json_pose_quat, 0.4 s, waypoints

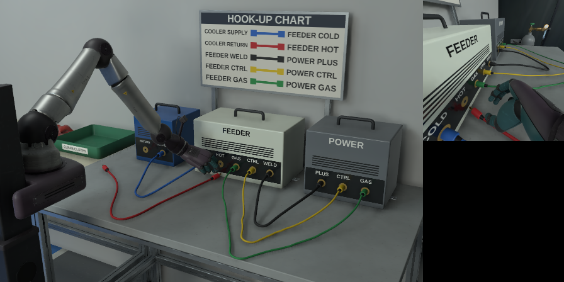R 631 -228 887, 61 0 -79, 0 -100 0, 25, tips 14 27 124, 24 66 125, 7 67 125, -10 40 66, -22 39 59. Base. Camera -820 -1113 1547, 81 49 -31, 51 -86 -2
{"arm": {"position": [0.631, -0.228, 0.887], "rotation": [0.002, 0.946, 0.002, 0.324], "gripper": 0.025, "thumb": [0.014, 0.027, 0.124], "index": [0.024, 0.066, 0.125], "middle": [0.007, 0.067, 0.125], "ring": [-0.010, 0.040, 0.066], "little": [-0.022, 0.039, 0.059]}, "base": [0.000, 0.000, 0.000]}

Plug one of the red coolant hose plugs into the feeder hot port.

{"arm": {"position": [0.635, -0.231, 0.869], "rotation": [0.022, 0.957, -0.015, 0.290], "gripper": 0.028, "thumb": [0.015, 0.026, 0.124], "index": [0.024, 0.068, 0.125], "middle": [0.007, 0.068, 0.125], "little": [-0.021, 0.039, 0.059]}}
